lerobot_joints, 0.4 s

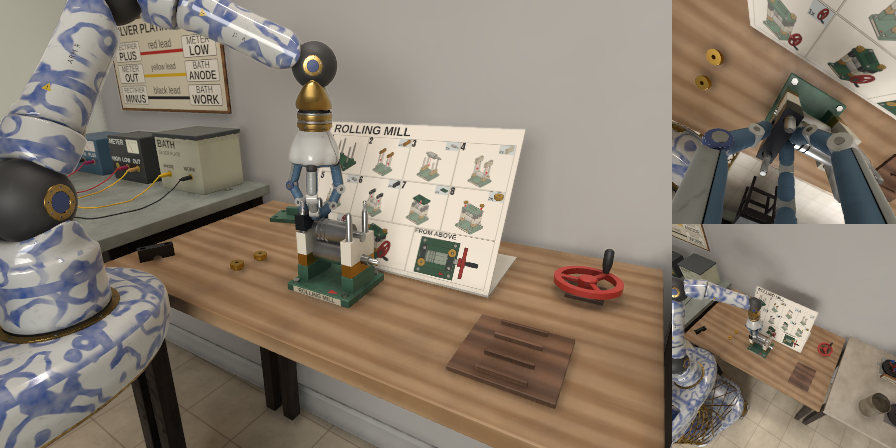R joints -21 33 -65 106 34 66 34, 432 -192 138, -2 5 -100, -2 -100 -5, 17, tips 0 -23 146, 10 9 143, -9 9 143. Torso joints 472. Base. Camera -169 -658 383, 77 54 -33, 56 -83 -4
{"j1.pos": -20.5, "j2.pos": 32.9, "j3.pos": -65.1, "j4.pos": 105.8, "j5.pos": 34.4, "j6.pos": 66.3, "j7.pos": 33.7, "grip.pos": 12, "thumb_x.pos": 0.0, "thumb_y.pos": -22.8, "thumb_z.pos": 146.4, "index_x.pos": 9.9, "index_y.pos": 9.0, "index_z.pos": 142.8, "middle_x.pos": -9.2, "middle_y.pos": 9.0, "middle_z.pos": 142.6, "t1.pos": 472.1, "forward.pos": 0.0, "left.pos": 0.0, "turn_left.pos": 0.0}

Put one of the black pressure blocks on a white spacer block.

{"j1.pos": -20.1, "j2.pos": 33.2, "j3.pos": -64.7, "j4.pos": 105.9, "j5.pos": 34.7, "j6.pos": 66.2, "j7.pos": 33.4, "grip.pos": 14, "thumb_x.pos": 0.0, "thumb_y.pos": -24.0, "thumb_z.pos": 146.5, "index_x.pos": 11.1, "index_y.pos": 9.9, "index_z.pos": 142.9, "middle_x.pos": -11.0, "middle_y.pos": 9.9, "middle_z.pos": 142.4, "t1.pos": 471.7, "forward.pos": 0.0, "left.pos": 0.0, "turn_left.pos": 0.0}
